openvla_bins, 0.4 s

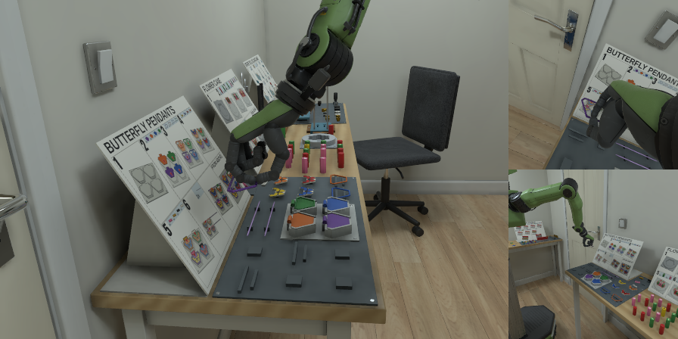R 2 26 679, 1 99 14, -98 -1 20, 0, tips 18 38 106, 19 53 108, 7 45 63, -10 42 56. Base. Camera 421, -6 -94 -32

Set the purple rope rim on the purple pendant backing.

131 131 137 128 129 126 0 128 128 128 128 128 128 128 128 128 128 128 128 128 128 128
